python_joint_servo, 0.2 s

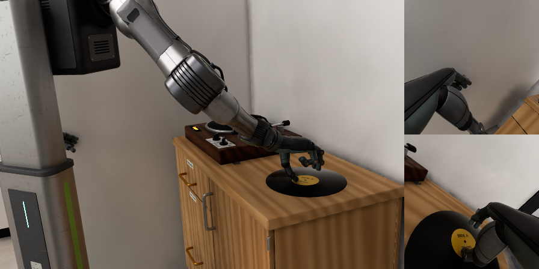R joints -39 51 101 -24 -36 96, 272 -729 32, 24 -24 -94, 67 -66 34, 61, tips 18 21 147, 28 100 149, 8 100 149, -12 48 78, -25 46 71. L joints -38 10 113 74 -18 -1, 337 285 39, 55 -65 -53, -79 -61 -8, 114, tips 18 13 147, 25 -124 148, 5 -124 149, -15 -125 145, -33 -123 122. Torso joints 870. Camera -933 -983 499, 86 43 -26, 43 -90 -7
right.servo_j([-0.673, 0.883, 1.770, -0.418, -0.629, 1.676])
right.gripper.move(0.061)
right.move_thumb(0.018, 0.021, 0.147)
right.move_index(0.028, 0.100, 0.149)
right.move_middle(0.008, 0.100, 0.149)
right.move_ring(-0.012, 0.048, 0.078)
right.move_little(-0.025, 0.046, 0.071)
left.servo_j([-0.671, 0.171, 1.967, 1.283, -0.309, -0.018])
left.gripper.move(0.114)
left.move_thumb(0.018, 0.013, 0.147)
left.move_index(0.025, -0.124, 0.148)
left.move_middle(0.005, -0.124, 0.149)
left.move_ring(-0.015, -0.125, 0.145)
left.move_little(-0.033, -0.123, 0.122)
torso.move(0.870)

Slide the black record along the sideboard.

right.servo_j([-0.755, 0.809, 1.848, -0.533, -0.650, 1.714])
right.gripper.move(0.084)
right.move_thumb(0.017, -0.002, 0.147)
right.move_index(0.028, 0.099, 0.149)
right.move_ring(-0.012, 0.048, 0.079)
left.servo_j([-0.671, 0.170, 1.971, 1.270, -0.311, -0.007])
